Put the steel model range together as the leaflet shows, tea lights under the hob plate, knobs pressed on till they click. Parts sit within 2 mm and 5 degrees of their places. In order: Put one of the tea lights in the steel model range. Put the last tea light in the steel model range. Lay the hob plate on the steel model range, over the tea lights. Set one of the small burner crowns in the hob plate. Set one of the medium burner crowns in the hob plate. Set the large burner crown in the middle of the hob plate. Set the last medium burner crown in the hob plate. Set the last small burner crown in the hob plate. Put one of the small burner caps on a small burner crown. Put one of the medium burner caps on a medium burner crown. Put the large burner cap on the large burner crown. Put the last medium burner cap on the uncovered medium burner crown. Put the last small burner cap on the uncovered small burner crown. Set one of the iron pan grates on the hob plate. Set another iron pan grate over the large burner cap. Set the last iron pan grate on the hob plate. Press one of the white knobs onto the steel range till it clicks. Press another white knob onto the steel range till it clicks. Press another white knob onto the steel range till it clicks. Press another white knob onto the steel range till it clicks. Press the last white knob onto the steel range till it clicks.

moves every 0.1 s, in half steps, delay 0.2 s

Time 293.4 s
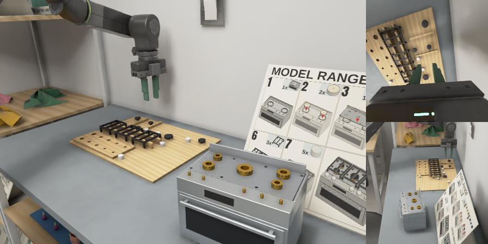C521 R470572489500600499576501564028e413478425

R496550507500500500500
R500528500
hold
hold
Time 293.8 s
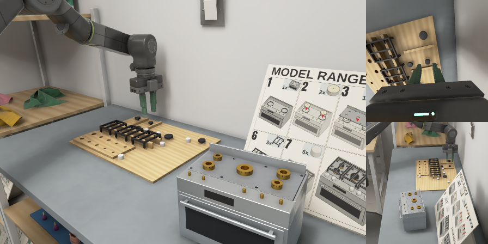C521 R467587495500600500575500566028e413487431

hold
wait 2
R500498497
R503498497
hold
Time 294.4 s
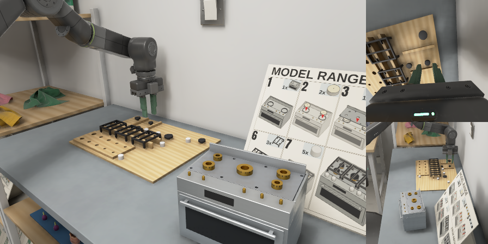C521 R467588495500600500575500566028e413488431

R498498499
hold
R498498499
R500506497
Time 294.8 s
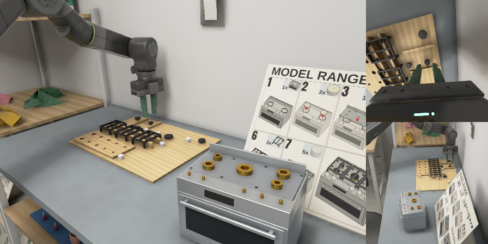C521 R467588495500600500575500566028e413488431

R500516497
R500526500
R500530500
R498528499
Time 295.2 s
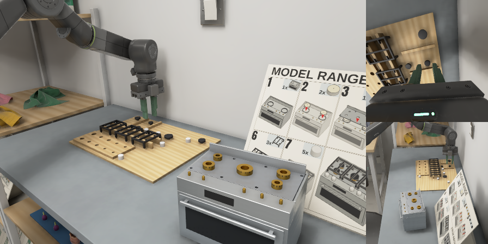C521 R467590495500600500575500566028e414489432

R498520499
R498508499
hold
hold
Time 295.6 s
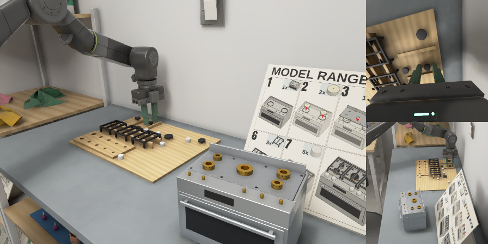C521 R467596495500600500575500566028e414492433

R500498497500500500482
hold
hold
R500498500
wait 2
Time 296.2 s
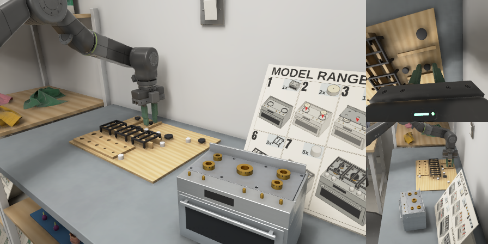C521 R467596495500600500575500566020e414492433

hold
hold
R498484499500500500490
R498466499
R500440494
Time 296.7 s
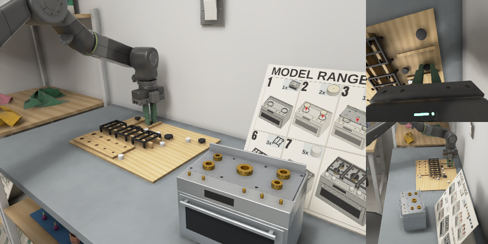C521 R467596495500600500575500566016e414493433

R502420486500502500500
R509408471500508500500
R516406453500514500500
R522416435500524500500
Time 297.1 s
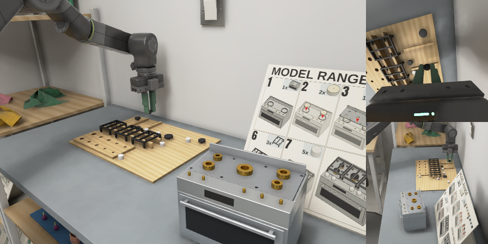C521 R468582494500600500576500565016e413486430

R527428420500532500500
R532444411500534500500
R535456404499534502500
R537466399499536502500
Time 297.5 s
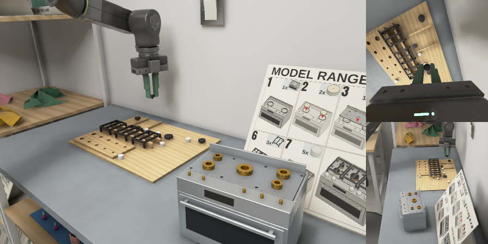C521 R473565479500600501587499549016e413471420

R535474398500536500500
R536480397498534499500
R536484397498534499500
R536490397500536500500
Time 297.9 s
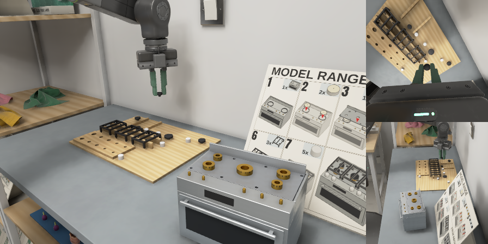C521 R481559458500600501597500525016e416460407

R536494394500536500500
R538496395500534500500
R536496397499534502500
R535496395497534500500
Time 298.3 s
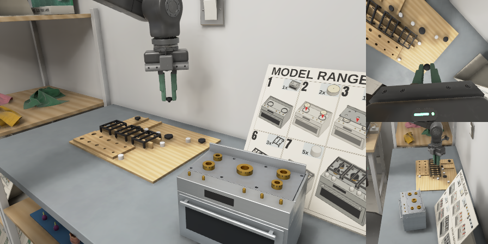C521 R488557438500600501600500502016e419454395

R536498394498534499500
R536498397498534499500
R536498397500536500500
R535500395500536500500
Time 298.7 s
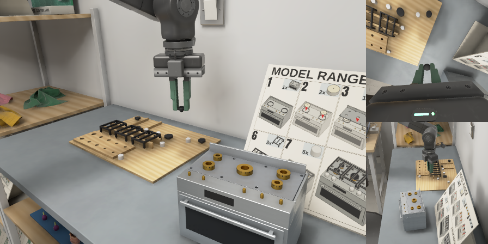C521 R498557413500600500596500474016e423451385

R536498394500534500500
R536498397498526499500
R535502398498520499500
R531508406
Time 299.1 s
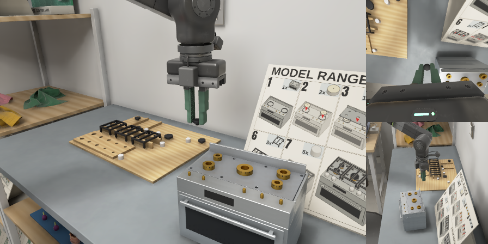C521 R505557394500600501588501452016e428450375

R527512420
R516518451
R506522478
R500514494
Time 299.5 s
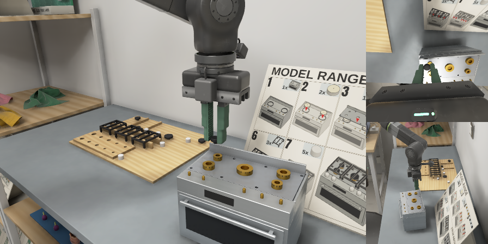C521 R513559372500600500583500445016e433452366

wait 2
R496498499
hold
R498502499
R497506500
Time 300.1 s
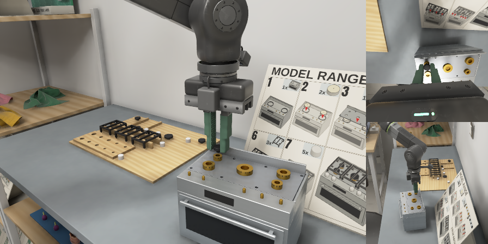C521 R513562371500600500583500445016e435453365

R497510500
R497508500
R498508499
R498508499
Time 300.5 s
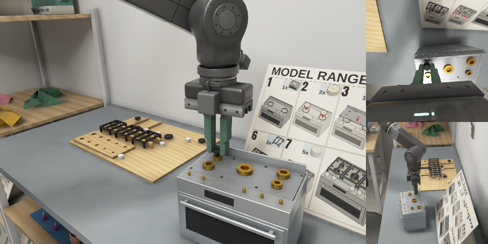C521 R513564371500600500583500445016e436454366

R498506499
hold
hold
R497500500500502500510
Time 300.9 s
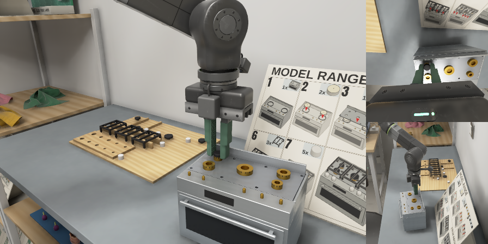C521 R513565371500600500583500445016e437454366

R497500500500502500507
R497500500500500500500
hold
hold
hold
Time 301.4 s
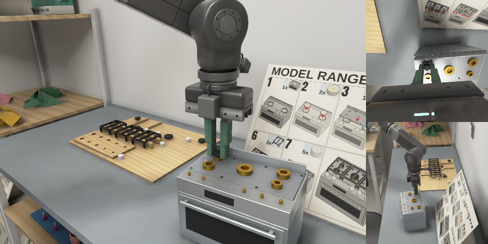C521 R513565371500600500583500444016e437454366

R497490497
R497478497
R497470516
R496472544
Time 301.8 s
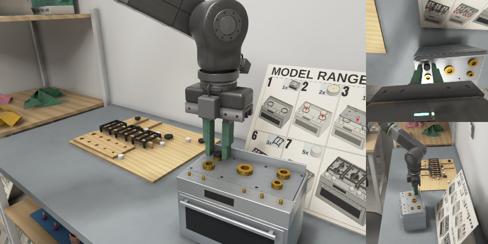C521 R513565371500600500583500444023e437454366

R495480573500500500510
R497488592
R496494602
R494496605
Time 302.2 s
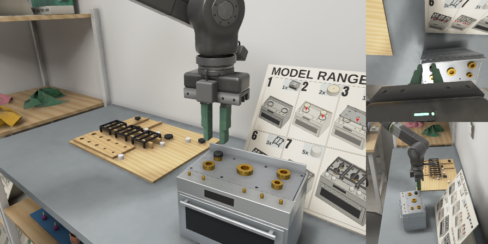C521 R513560377500600500583500444023e434453369

R492498604
R493498603
R495500604
R495502604
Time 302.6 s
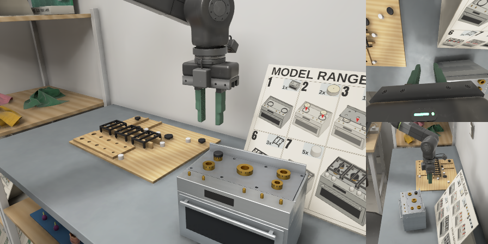C521 R512559402500600500583500444033e434457380

R495506604
R495514601
R494524598
R494536595
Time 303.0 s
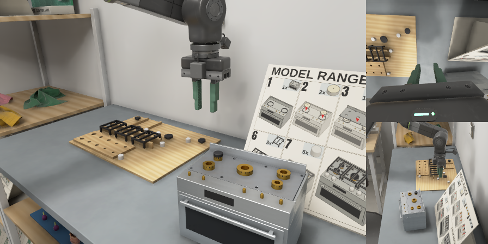C521 R512560421500600500583500444033e434463391

R495552585
R497570571
R498578551
R496576529
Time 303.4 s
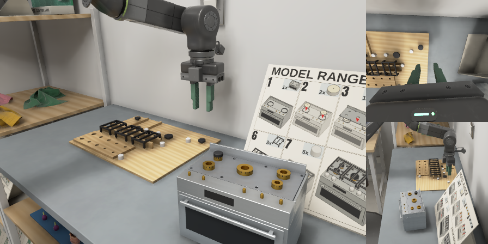C521 R511568444500600499583500444033e436475403

R497562513
R497544503
R499524502
R497508500
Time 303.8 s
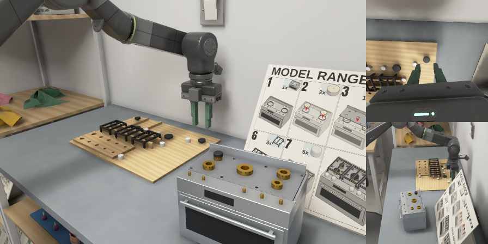C521 R511584452500600500583500444033e439486410

hold
hold
R498498499
hold
R498502499
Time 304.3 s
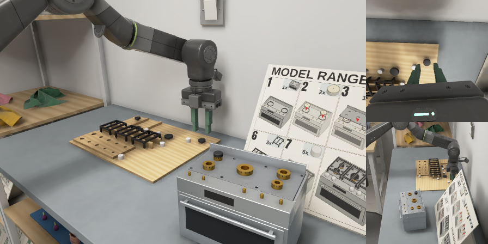C521 R511588453500600500583500444033e439488410

R497510497
R497520497
R497530500
R497530500
R497524500
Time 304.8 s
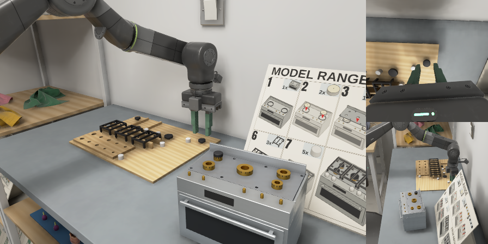C521 R511590452500600500583500444033e440489411

R498514499
hold
hold
R497496500500500500482
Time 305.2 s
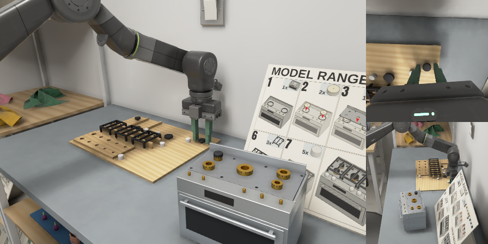C521 R511596452500600500583500444033e441492412

hold
hold
R497498497
hold
R498498499
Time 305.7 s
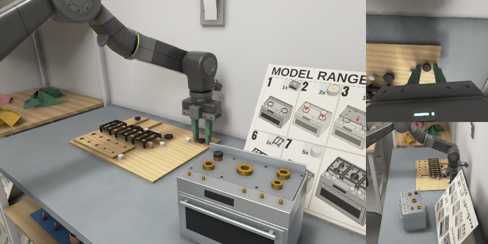C521 R511596452500600500583500444023e441492412

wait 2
R497498500500500500490
hold
R498490499
R498476499
R497454497
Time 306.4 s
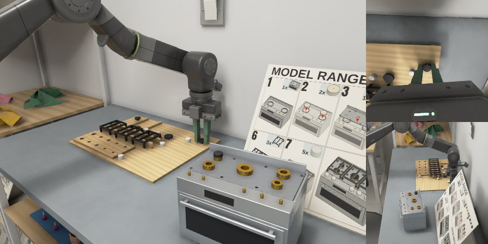C521 R511596452500600500583500444021e441492412

R497434495
R497416485
R501406472
R504406453
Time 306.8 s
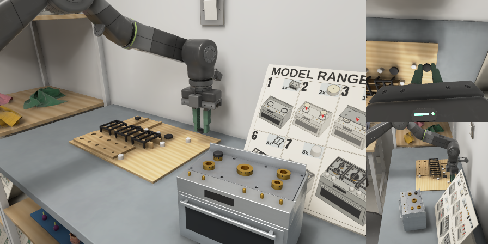C521 R511585452500600500583500444021e439487410

R505416436
R507430419
R510444408
R514458401
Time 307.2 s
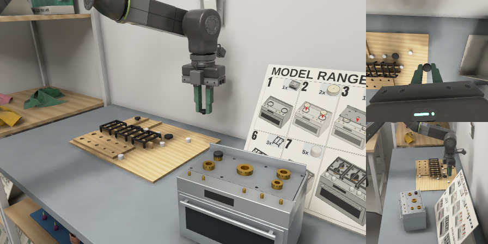C521 R512569443500600500583500444021e436474402

R517470398
R518478397
R521484396
R524490396
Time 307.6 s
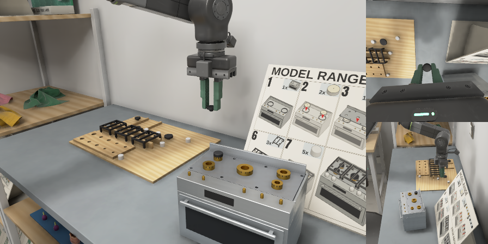C521 R515559422500600500583500444021e436464390

R526494396
R528498397
R529498399
R531498397
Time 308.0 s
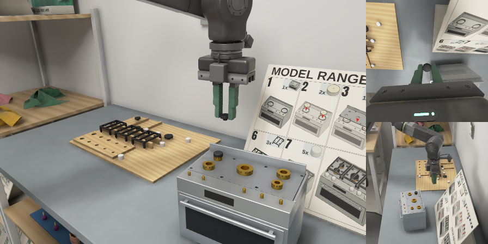C521 R522557397499600500583501444021e439461379

R535498398
R537498399
R538500401
R539502406
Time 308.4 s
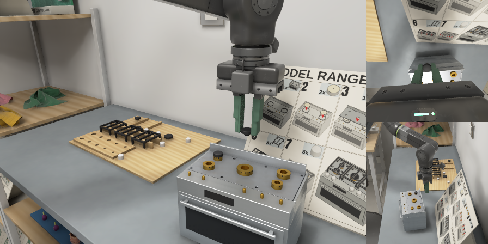C521 R529557375499600500583501444021e444462369

R537508418
R527516441
R512522468
R502518489
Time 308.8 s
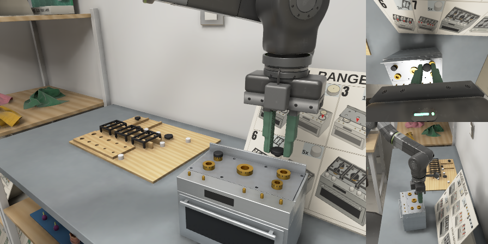C521 R538559356499600500583501444021e450467360

hold
R497500500
hold
hold
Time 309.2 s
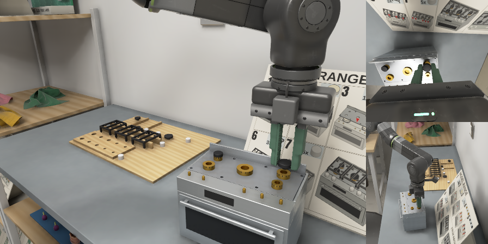C521 R539562354500600500583500444021e452470358

hold
hold
R494498500
hold
hold
R497498500
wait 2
R497504500
R498508499
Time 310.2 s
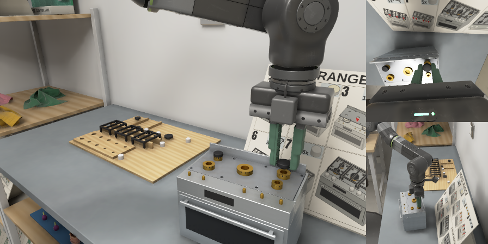C521 R539562354500600500583500444021e452470358

R498510499
R498508499
R497508500
R497506500
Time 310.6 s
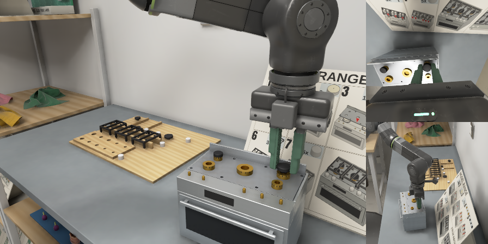C521 R539565354499600500583500444021e453470358

hold
hold
R497500500501500498510
R497500500501500498507
hold
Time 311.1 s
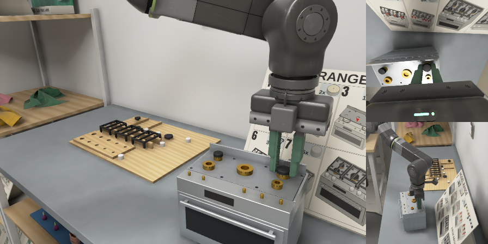C521 R539566354499600500583500444021e453471358

hold
R498490499
R498476499
R488468514
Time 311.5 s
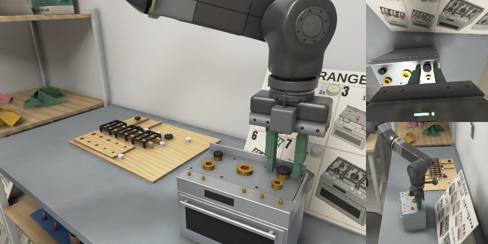C521 R539566354500600500583500444031e453471358

R475470542
R464478569500500500511
R455488586
R450494594
